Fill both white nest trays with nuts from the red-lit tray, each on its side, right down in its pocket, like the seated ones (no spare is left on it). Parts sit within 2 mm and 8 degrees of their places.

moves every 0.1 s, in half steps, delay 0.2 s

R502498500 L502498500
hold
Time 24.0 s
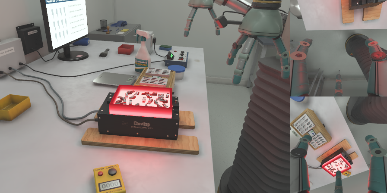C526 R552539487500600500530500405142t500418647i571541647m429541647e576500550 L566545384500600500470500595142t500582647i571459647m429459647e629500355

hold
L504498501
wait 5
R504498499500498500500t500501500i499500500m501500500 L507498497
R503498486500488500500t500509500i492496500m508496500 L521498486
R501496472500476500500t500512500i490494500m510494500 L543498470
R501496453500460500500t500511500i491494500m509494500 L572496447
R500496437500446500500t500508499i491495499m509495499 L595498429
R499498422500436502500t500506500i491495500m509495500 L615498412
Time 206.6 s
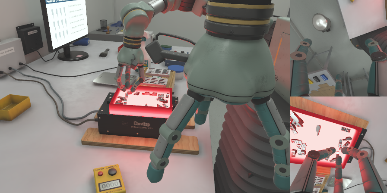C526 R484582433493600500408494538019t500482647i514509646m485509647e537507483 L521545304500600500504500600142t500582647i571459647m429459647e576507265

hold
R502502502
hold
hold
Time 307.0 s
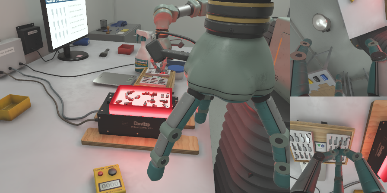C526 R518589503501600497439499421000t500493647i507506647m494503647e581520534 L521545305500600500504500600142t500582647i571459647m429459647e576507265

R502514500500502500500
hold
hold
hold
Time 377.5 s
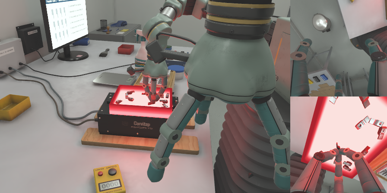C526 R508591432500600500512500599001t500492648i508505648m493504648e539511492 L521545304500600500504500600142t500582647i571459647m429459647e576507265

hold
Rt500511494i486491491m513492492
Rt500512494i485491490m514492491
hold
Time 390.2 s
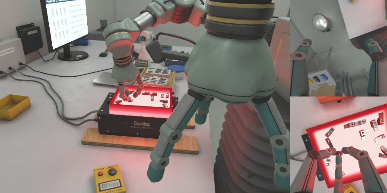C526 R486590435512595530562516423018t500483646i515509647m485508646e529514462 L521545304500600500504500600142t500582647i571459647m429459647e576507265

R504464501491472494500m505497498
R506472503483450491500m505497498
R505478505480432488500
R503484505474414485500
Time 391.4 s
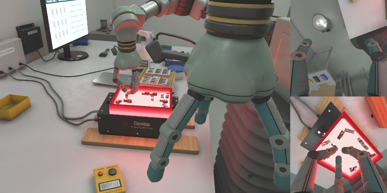C526 R486583434504599510598494519018t500483646i515509647m485509647e534510477 L521545304500600500504500600142t500582647i571459647m429459647e576507265

R504506503489448504500
R504506503493466503500
R504506503496480501500
hold
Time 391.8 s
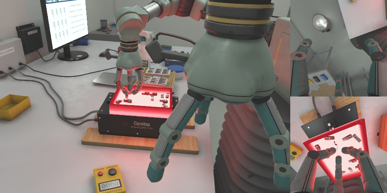C526 R486585435501600502581498558018t500483646i515509647m485509647e535511483 L521545304500600500504500600142t500582647i571459647m429459647e576507265

hold
hold
hold
R522488511500490510500
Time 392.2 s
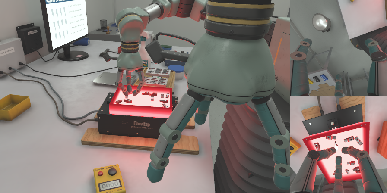C526 R486586435500600500576500565018t500483646i515509647m485509647e535512484 L521545304500600500504500600142t500582647i571459647m429459647e576507265

R545480519502480521500
R574474529503468535500
R593478535506462542500
R591488534506462542500
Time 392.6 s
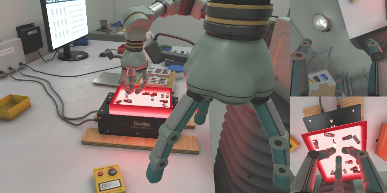C526 R489584436493600501571504570018t500483646i515509647m485509647e537511487 L521545304500600500504500600142t500582647i571459647m429459647e576507265

R578498528505468536500
R554506517504478523500
R531508508504486513500
R513506505
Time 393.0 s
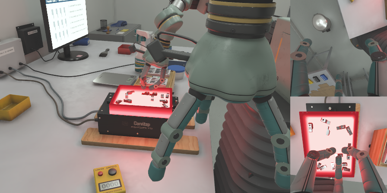C526 R502582441471596501554516583018t500483646i515509647m485509647e547506501 L521545304500600500504500600142t500582647i571459647m429459647e576507265

hold
hold
hold
R504518503500502500500
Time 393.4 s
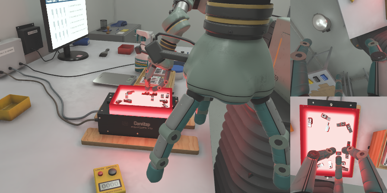C526 R505584442467594501549516585018t500483646i515509647m485509647e549506504 L521545304500600500505500600142t500582647i571459647m429459647e576507265

R504538501500504500500
R504544501
R502536500
R506520501500502500500
R510508502
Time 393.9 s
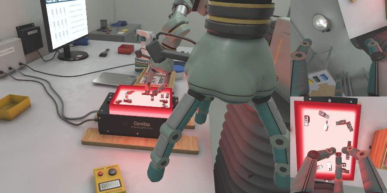C526 R505588442467595502551516585018t500483646i515509647m485509647e547509503 L521545304500600500504500600142t500582647i571459647m429459647e576507265

R514504503
R514504503m496502502
R516502501m494503502
R516502501m493504503
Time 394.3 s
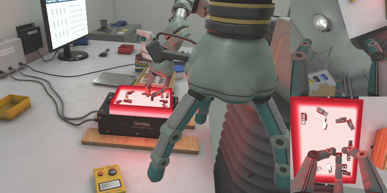C526 R505590442467594502551516584015t500483646i515509647m489506645e547510503 L521545304500600500504500600142t500582647i571459647m429459647e576507265

R516500501m492505504
R516500503m491505504
R516496503m490506505
R516492503
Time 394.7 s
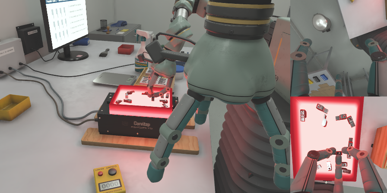C526 R507591441467594502552516584015t500483646i515509647m489506644e547510503 L521545304500600500504500600142t500582647i571459647m429459647e576507265

R514480503m499500500
R512468500500498500500m504498498
R508462502505484497500
R504462501510466492500
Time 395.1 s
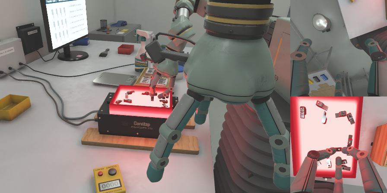C526 R510590442467595502551516584022t500483646i515509647m481511649e548510504 L521545304500600500504500600142t500582647i571459647m429459647e576507265

R500470502517442487500
R498478502522422482500e503468484
R498486502523402478500e500472482
R498490502523390474500
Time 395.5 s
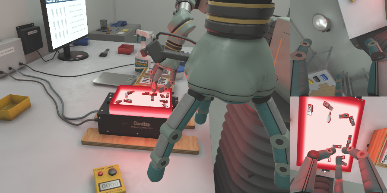C526 R510584442471596501538510592019t500483646i515509647m484509647e549505504 L521545304500600500505500600142t500582647i571459647m429459647e576507265

R498496502520382473500
R497500504517380475500
R498504502511388478500
R498506502508402479500
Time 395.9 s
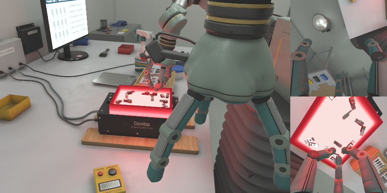C526 R510583442484599501482496598019t500483646i515509647m485509647e549501501 L521545304500600500504500600142t500582647i571459647m429459647e576507265

R500508502503422482500
R500508502503440486500
R500506502500460492500
R502506502499476496500
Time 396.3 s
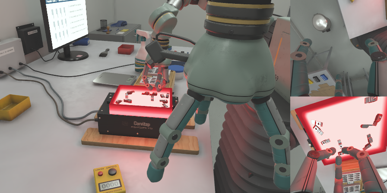C526 R510584442496600500431497573019t500483646i515509647m485509647e547501498 L521545304500600500504500600142t500582647i571459647m429459647e576507265

R502502502500488498500
hold
hold
hold
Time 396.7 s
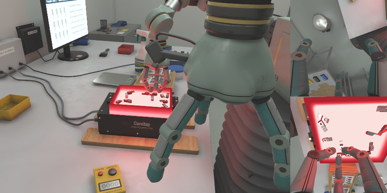C526 R510585442500600500419500559019t500483646i515509647m485509647e546502498 L521545304500600500504500600142t500582647i571459647m429459647e576507265

hold
R494494499500518500500
R487490495500538500500
R473488491500564500500
